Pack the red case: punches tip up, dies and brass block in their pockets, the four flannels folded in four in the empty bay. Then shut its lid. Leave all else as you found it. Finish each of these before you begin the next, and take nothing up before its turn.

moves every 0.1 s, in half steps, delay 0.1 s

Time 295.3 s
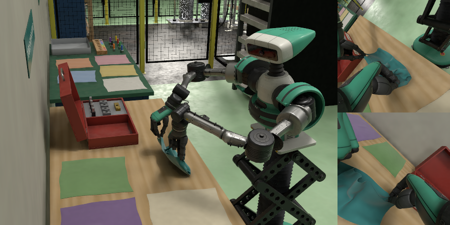C524 R494712655499600499407499463000t515538625i517550625m506548625r490543556l478542551e538666749 L517714610500594466502466406000t515457624i524452625m506452626r490457556l478458551e583672560

R523466509502504498500 L514456501500534500500e494476501
R519472506 L512464501498528500500
R516478504500502500500 L509474498498520500500
R510482502500502500500 L506482499500514498500
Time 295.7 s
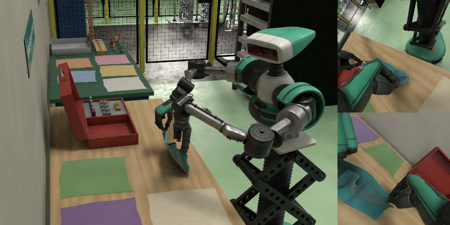C524 R498705657500600500406500466000t515538625i517550625m506548625r490543556l478542551e539663750 L519705610492594467480466408000t515456624i524452625m506452626r490457556l478458551e582667561

R506490501 L504490501500508500500
hold
hold
L500498500500500498500
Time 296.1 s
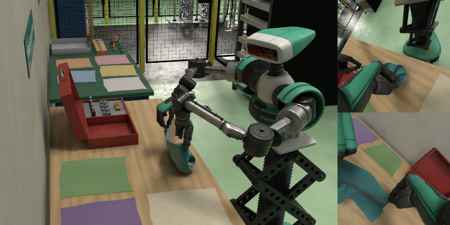C524 R500703657500600500406500467000t515538625i517550625m506548625r490543556l478542551e539663751 L520703610490594467473466410000t515456624i524452625m506452626r490457556l478458551e582667561

hold
hold
L500500500
hold
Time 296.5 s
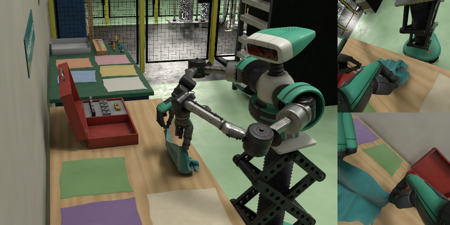C524 R500703657500600500406500467000t515538625i517550625m506548625r490543556l478542551e539663751 L520703610491594467473466410000t515456624i524452625m506452626r490457556l478458551e582667561

hold
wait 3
R506490501500502500500 L506490499500506502500
R511478505 L511478498500512502500
R519464506500502500500 L515464497498518502500
